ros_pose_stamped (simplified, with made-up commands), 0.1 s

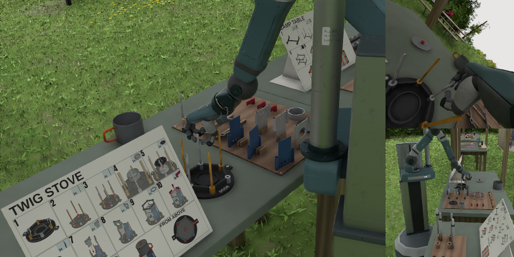R 123 533 77, 0 11 -99, 17 98 10, 4, tips 19 33 105, 18 61 108, 6 43 74. Base. Camera -864 66 737, 78 38 -49, 39 -92 -10
pose: {position: {x: 0.1229, y: 0.5330, z: 0.0773}, orientation: {x: -0.085, y: -0.995, z: -0.053, w: 0.005}}
gripper: {position: 0.0043}
thumb: {thumb_x: 0.0187, thumb_y: 0.0330, thumb_z: 0.1051}
index: {index_x: 0.0179, index_y: 0.0614, index_z: 0.1081}
middle: {middle_x: 0.0062, middle_y: 0.0433, middle_z: 0.0743}
base: {forward: 0.0000, left: 0.0000, turn_left: 0.000}

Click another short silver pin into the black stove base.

pose: {position: {x: 0.1160, y: 0.5318, z: 0.0801}, orientation: {x: -0.081, y: -0.995, z: -0.053, w: 0.005}}
gripper: {position: 0.0061}
thumb: {thumb_x: 0.0157, thumb_y: 0.0310, thumb_z: 0.1051}
index: {index_x: 0.0174, index_y: 0.0608, index_z: 0.1075}
middle: {middle_x: 0.0058, middle_y: 0.0439, middle_z: 0.0742}
base: {forward: 0.0002, left: 0.0000, turn_left: -0.001}
